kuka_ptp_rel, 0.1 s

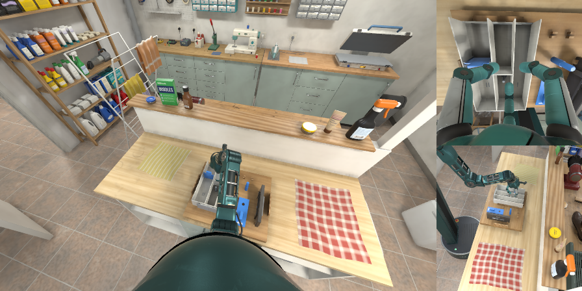R joints 9 20 91 28 -80 128, 559 -30 139, 10 -7 -99, -73 -69 -3, 43, tips 0 -30 152, 26 15 153, -26 15 152. Torso joints 836. Base. Camera 108 -2 869, 66 -2 -75, -3 -100 0

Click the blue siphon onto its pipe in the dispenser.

PTP_REL {A1 3.37, A2 -2.85, A3 3.69, A4 1.95, A5 0.17, A6 -3.96}
GRIP(43.9)
